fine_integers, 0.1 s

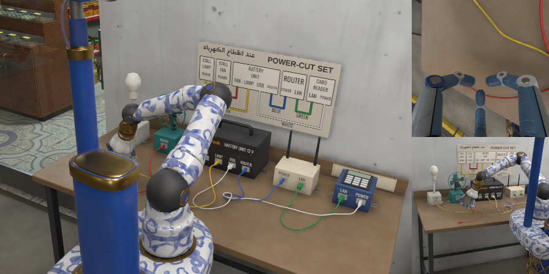R 340 441 85, 6 41 -91, -17 -90 -41, 23, tips 0 -19 133, 17 10 133, -17 10 133. Base. Camera -720 -562 894, 78 46 -43, 52 -85 4
33995,44095,8502,-27085,2464,-332,2280,0,-1913,13279,1685,989,13253,-1689,981,13274,0,0,0

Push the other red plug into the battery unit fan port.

29220,44833,7874,-27186,-761,237,2320,0,-1957,13311,1680,976,13259,-1684,971,13281,5,2,-2
